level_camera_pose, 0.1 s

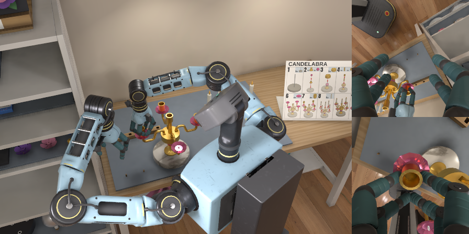R -160 1068 1068, 3 100 1, 68 -3 73, 22, tips 19 -18 130, 19 20 130, -19 5 126, -19 -5 126. L -243 926 838, 3 99 10, -97 0 24, 65, tips 18 40 131, 19 -41 131, -19 -40 131, -19 40 131. Base. Camera 1285, -2 68 73, 100 3 0
R460767517503600501568497573022t500500500i500500500m500500500r500500500 L439731460503599510403500524065t500500500i500500500m500500500r500500500 B500500500

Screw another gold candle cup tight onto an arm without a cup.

R458767516503600501594497534008t500526488i500461478m500476484r500524484 L439731459503599510403500524065i500499500
